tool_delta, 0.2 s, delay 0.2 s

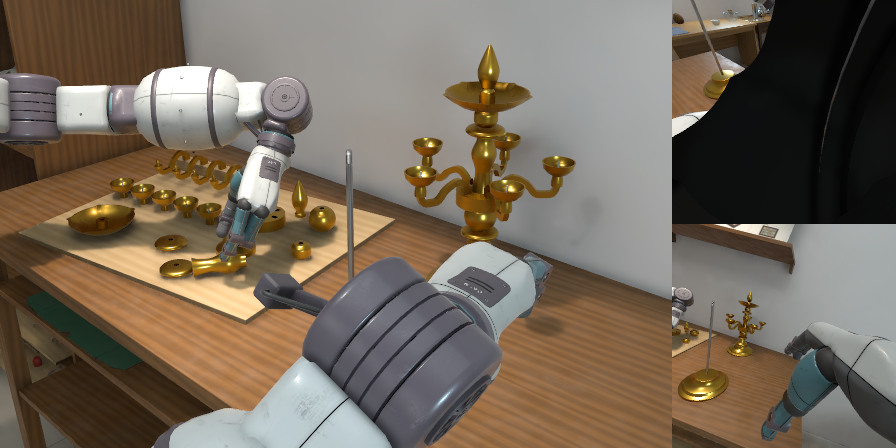R 95 386 566, 3 86 52, 65 -41 64, 119, tips 21 -14 152, 30 130 154, 6 130 155. L -200 592 1212, -51 86 3, -20 -15 97, 30, tips 21 -23 153, 22 -92 155, 8 -54 93. Base. Camera 664, -1 42 91, 100 3 0

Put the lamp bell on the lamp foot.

R500500500t500500500i500500500 L497499505500500500498t500497500i500502500m500500501 B500500500
